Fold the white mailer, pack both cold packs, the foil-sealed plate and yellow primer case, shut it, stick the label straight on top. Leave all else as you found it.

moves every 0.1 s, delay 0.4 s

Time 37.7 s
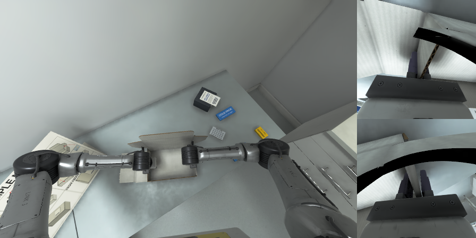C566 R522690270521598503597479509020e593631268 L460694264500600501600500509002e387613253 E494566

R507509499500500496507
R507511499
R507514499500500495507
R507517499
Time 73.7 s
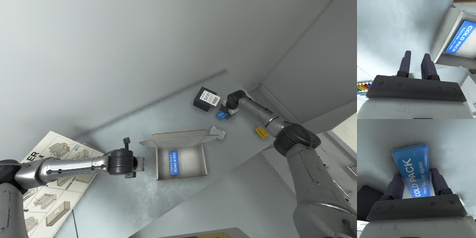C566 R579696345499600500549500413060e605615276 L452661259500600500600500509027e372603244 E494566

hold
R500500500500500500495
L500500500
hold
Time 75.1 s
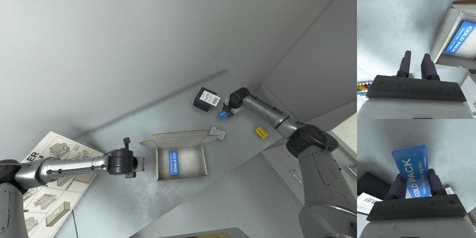C566 R578684340500600501553501415052e615610272 L452661259500600500600500509027e373603244 E494566

R496492437499487500500
R496493437499487501500
R495492438500487501500e519485477
R489491441500484500500
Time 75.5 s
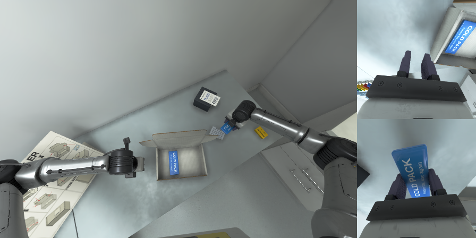C566 R577679315500600501567500426052e630605259 L452661259500600500600500509027e373603244 E494566

R478490446499479500500
R462490459499474500500
R448490474500471500500
R440492486500474500500
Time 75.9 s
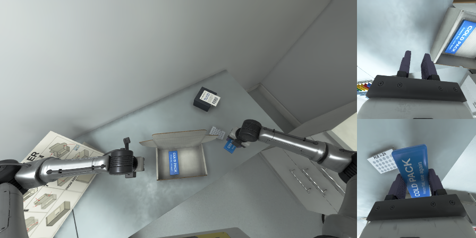C566 R575676289500600500580500440052e640600248 L452661259500600500600500509027e373603244 E494566

R438495492500479500500e456533537
R438499495499484500500e449532537
R438501497500488500500e445531534
R437502498500490501500e442529529
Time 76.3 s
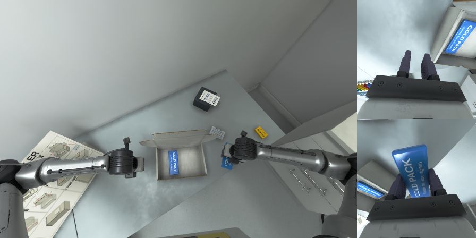C566 R561672271500600500596500472052e637604250 L452661259500600500600500509027e373603244 E494566

R441502498500491501500e443523524
R452501498500493500500e452516518
R466501499500495500500e465510512
R483500499
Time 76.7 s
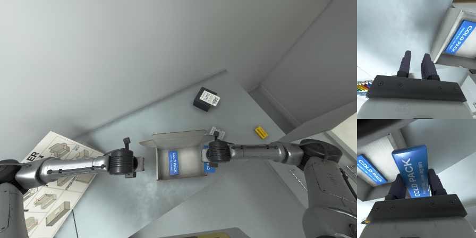C566 R535671269500600500600500497052e616618264 L452661259500600500600500509027e373603244 E494566

R495500499
hold
hold
R500510501
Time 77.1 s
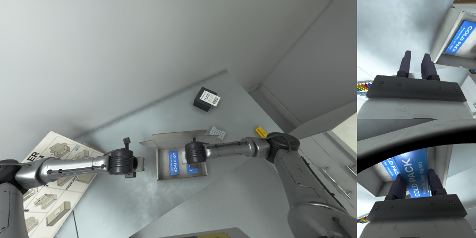C566 R514671268500600500600500508052e596625273 L452661259500600500600500509027e373603244 E494566

R500521501
R500531501
R500535501
R500536501
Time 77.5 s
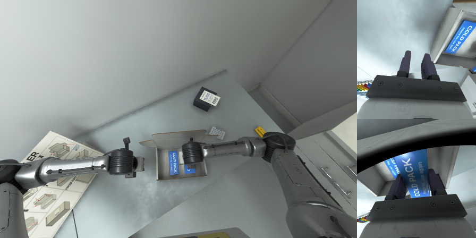C566 R513671268500600500600500508052e594626273 L452661259500600500600500509027e373603244 E494566

R500532501
R500525500e497505496
R500517500500500500513
hold
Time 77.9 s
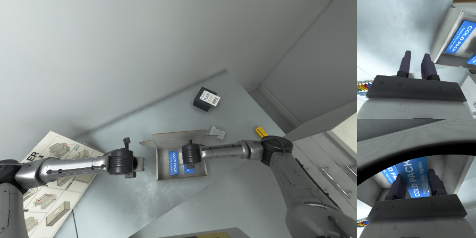C566 R513683268500600500600500508052e594629270 L452661259500600500600500509027e373603244 E494566

R500502500
hold
hold
hold
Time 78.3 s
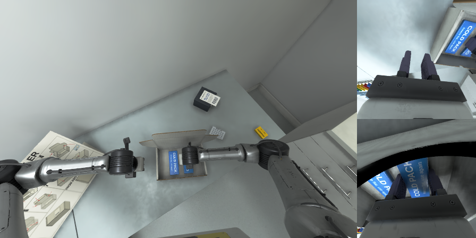C566 R513694269500600500600500508052e593632267 L452661259500600500600500509027e373603244 E494566

R500498500
R500486500
R501471500
R503457501500499500500
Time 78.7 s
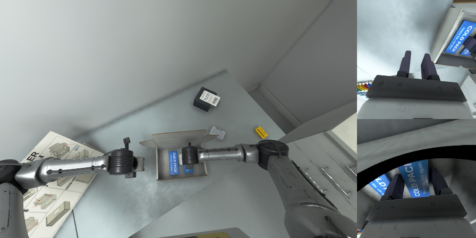C566 R513695269500600500600500508065e593632267 L452661259500600500600500509027e373603244 E494566

R509450501500498500506
R529461501500494500500e530475507
R551477502500490500500e549469496
R566490501500488499500e561465485
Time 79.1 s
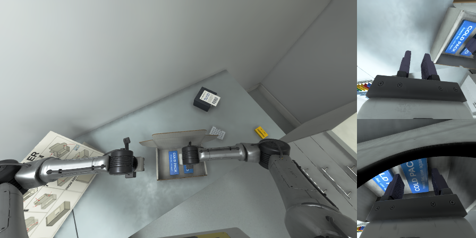C566 R513689268500600500600500508065e594631268 L452661259500600500600500509027e373603244 E494566

R568496501500486500500
R566500505500482500500
R564503511500477500500
R555504525500471500500
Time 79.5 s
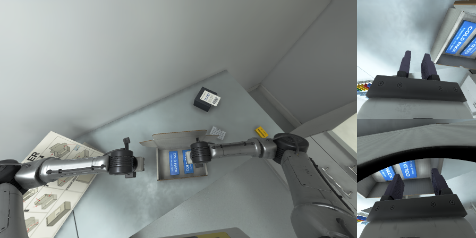C566 R524673269500600500599500516065e606621270 L452661259500600500600500509027e373603244 E494566

R544503541500467499500
R528499556500469499500
R516497563500472500500
R509505560500476500500e487494522
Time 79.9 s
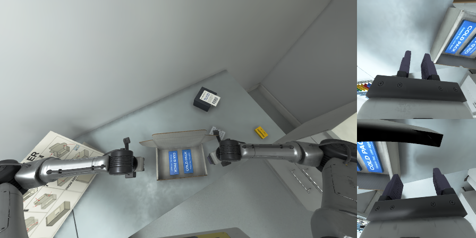C566 R552672271499600500591500541071e630605259 L452661259500600500600500509027e372603244 E494566

R507517550500480500500e483501522
R504527530500488500500
R501530510
R500521499
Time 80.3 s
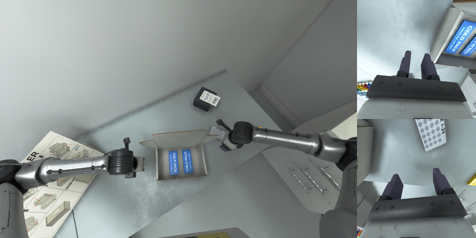C566 R566673292500600500565500576071e634596259 L452661259500600500600500509027e373603244 E494566

hold
R500501500
hold
hold
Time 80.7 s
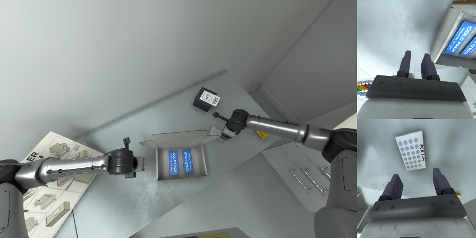C566 R568682306499600499550501587071e628598266 L452661259500600500600500509027e373603244 E494566

hold
R495506503
R489512507
R484518509
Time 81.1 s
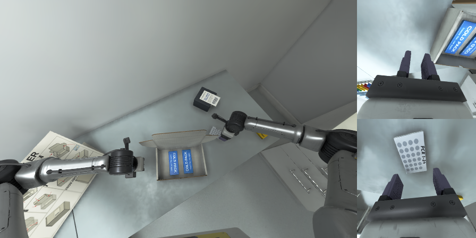C566 R568684306499600500550501587071e628599266 L452661259500600500600500509027e373603244 E494566

R484521508
R488521506
R494517503500500500497
R498510501
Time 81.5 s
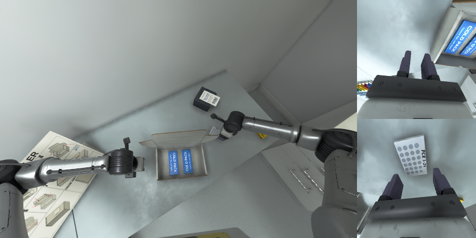C566 R566687307499600500550500587071e625601267 L452661259500600500600500509027e372603244 E494566

hold
hold
R500499500500499500497
hold
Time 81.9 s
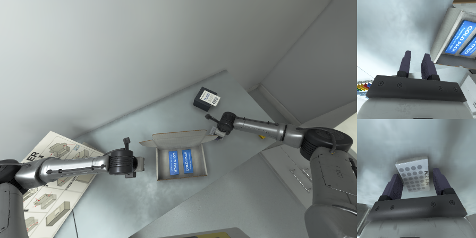C566 R561695310499600500550501587071e619607270 L452661259500600500600500509027e373603244 E494566

R500500500500500500497
hold
R500500500500500500497
hold
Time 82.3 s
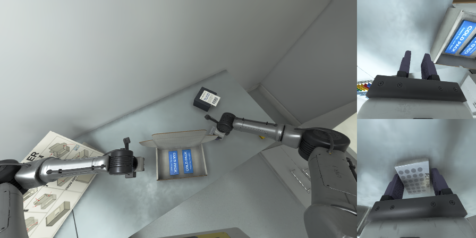C566 R561696310500600500549501587065e619607270 L452661259500600500600500509027e373603244 E494566

R500500500500500500497
hold
R500500500500500500497
hold
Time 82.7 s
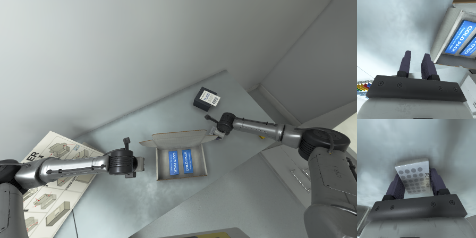C566 R561696310500600500549501587059e619607270 L452661259500600500600500509027e373603244 E494566

R500498500
R500487500
R500474500
R501462500
R501457497500502500500e514477499
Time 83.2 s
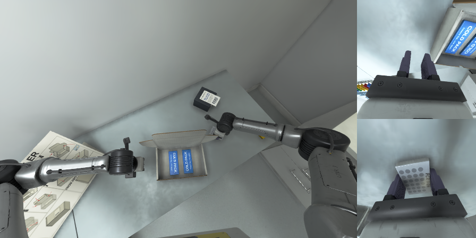C566 R561696310500600500549501587056e619607270 L452661259500600500600500509027e373603244 E494566

R505461482500507500500
R509471464500512500500
R514486447500516499500
R515497438500519500500
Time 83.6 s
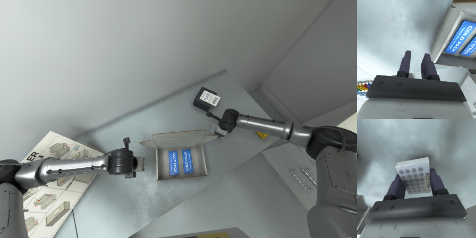C566 R561684310499600500549500587055e622603270 L452661259500600500600500509027e373603244 E494566

R512501436499521500500
R504499439499522500500
R480495455500520500500e499510496
R454491473500517500500
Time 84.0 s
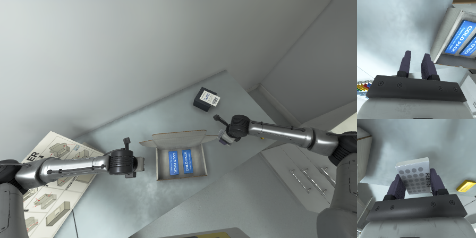C566 R565674293500600501565499576055e632596263 L452661259500600500600500509027e373603244 E494566

R437492488500515500500
R433496494500514500500
R433500495499513500500
R434501496499513501500e440534529
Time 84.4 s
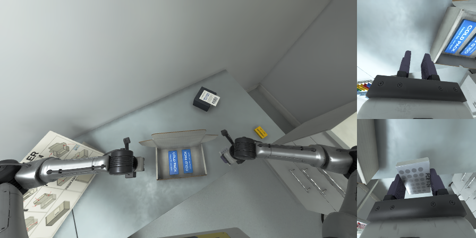C566 R562672271500600500584500554055e638597253 L452661259500600500600500509027e372603244 E494566

R434501497500513501500e437531524
R435501497500513500500e435529518
R435502496500513500500e434527513
R437501496500512500500e436522508
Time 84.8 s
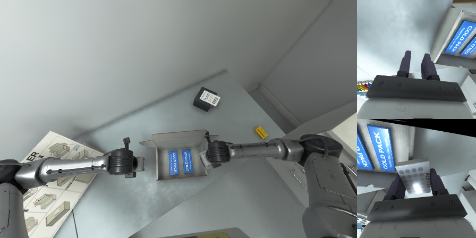C566 R534671268500600500593500536055e618613266 L452661259500600500600500509027e373603244 E494566

R448500497500510501500e448515503
R462500498500507501500
R482501499500504500500
R495501500
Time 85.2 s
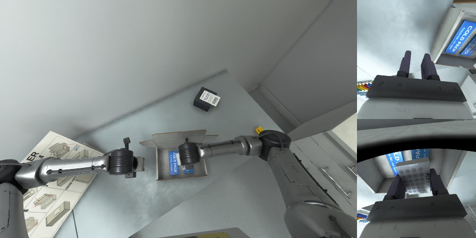C566 R506671267500600500598500517055e591625275 L452661259500600500600500509027e373603244 E494566

hold
hold
R500513500
R500527500
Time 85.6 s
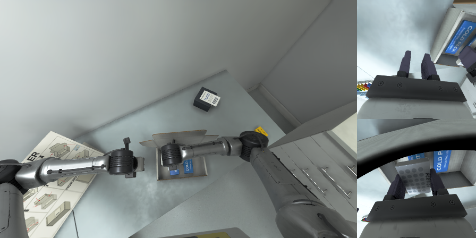C566 R493672266500600499600500508055e574631276 L452661259500600500600500509027e373603244 E494566

R500537500
R500540500
R500533500
R500522499501500500514e499504496
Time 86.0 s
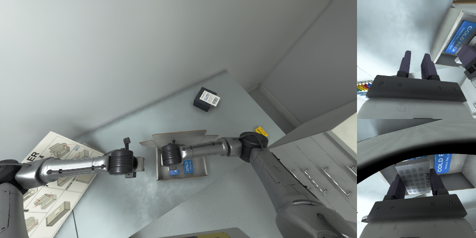C566 R493675266500600500600500508055e574631275 L452661259500600500600500509027e373603244 E494566

R500510500
R500503501
hold
hold
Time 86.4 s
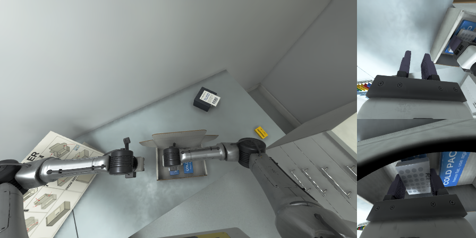C566 R493690266500600499600500508055e574636270 L452661259500600500600500509027e373603244 E494566

hold
R500498500
R500487500
R501473500
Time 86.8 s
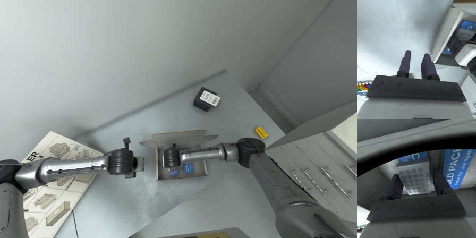C566 R493692266500600500600500508069e574636270 L452661259500600500600500509027e373603244 E494566

R507460501
R517456502499499500497
R537468503500498500500e536482508
R555485504500497500500
R565496505
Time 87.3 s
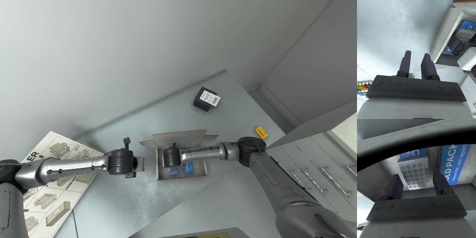C566 R493686266500600500600500508069e575634271 L452661259500600500600500509027e373603244 E494566

R566499505499497499497
R565499505500497499500
R564499505500497500497e562467479
R565500507500496500500
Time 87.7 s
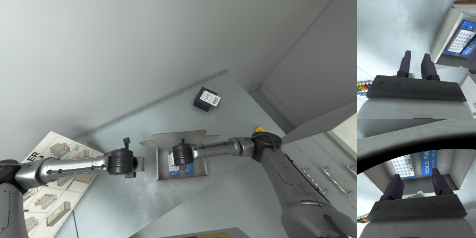C566 R507673267499600501599501511066e589628274 L452661259500600500600500509027e373603244 E494566

R564501510500495500500
R562504514500495500500
R561507518500494499500
R561508522500493499500
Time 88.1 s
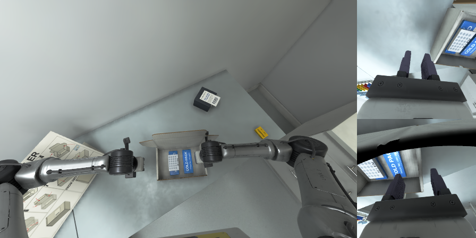C566 R534672269500600500599500515060e616617266 L452661259500600500600500509027e373603244 E494566

R560508524500493500500
R560509524500493500500
R560509523500493500500
R560509523500492500500
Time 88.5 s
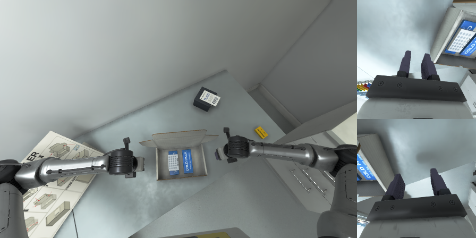C566 R561673275500600500597500523060e636602253 L452661259500600500600500509027e372603244 E494566

R560509524500492500500
R560509524500493500500e505487495
R559508523500493499500
R559508523500492499500
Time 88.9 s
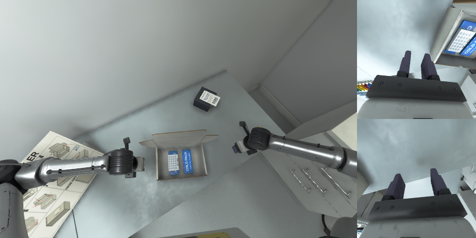C566 R587677284500600500595501533060e645591244 L452661259500600500600500509027e373603244 E494566

R557509521500493500500
R547507518501494500500
R533505513501495500500
R517503507
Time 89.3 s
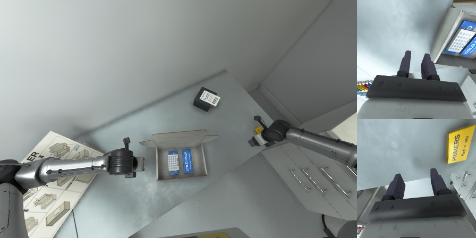C566 R612681295500600500590501543060e648585240 L452661259500600500600500509027e373603244 E494566

hold
hold
hold
R497506506
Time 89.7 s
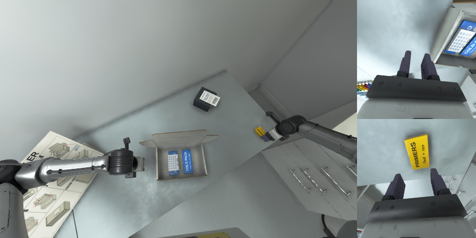C566 R632684302499600500586501550060e647586241 L452661259500600500600500509027e372603244 E494566

R493513513
R489518518
R489520518
R493520513
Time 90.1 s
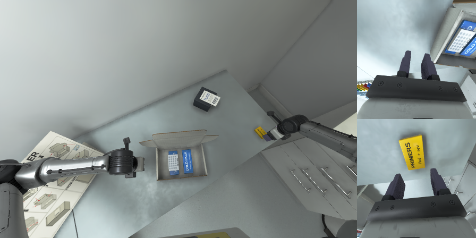C566 R633684303499600500586500551060e647586241 L452661259500600500600500509027e373603244 E494566

R497518507500500499497
R499511502
hold
hold
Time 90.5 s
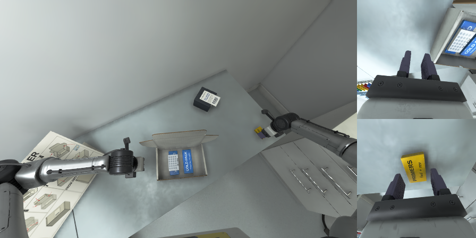C566 R630691309499600500586501551060e643593247 L452661259500600500600500509027e373603244 E494566

R501500500500500500497
R500500500
R499500500500500500497
hold
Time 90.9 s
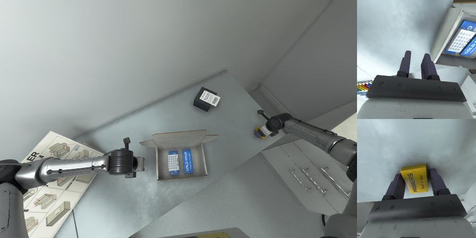C566 R629696311500600500586500551057e640596250 L452661259500600500600500509027e373603244 E494566

R500499500500500500497
hold
R500500500500500500497
hold
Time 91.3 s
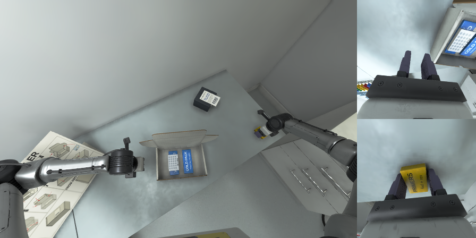C566 R629696311500600500586500551051e640596250 L452661259500600500600500509027e373603244 E494566

R500500500500500500497
hold
R500498500500500500497
R500487500
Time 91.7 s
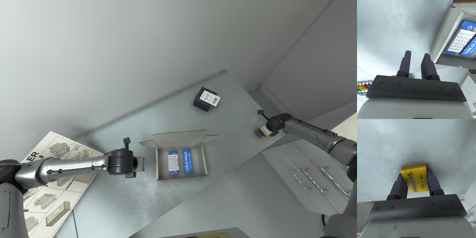C566 R629696311500600500586500551045e640596250 L452661259500600500600500509027e373603244 E494566

R498475499
R486468492500502500500
R471469483500505500500
R455477475500507500500
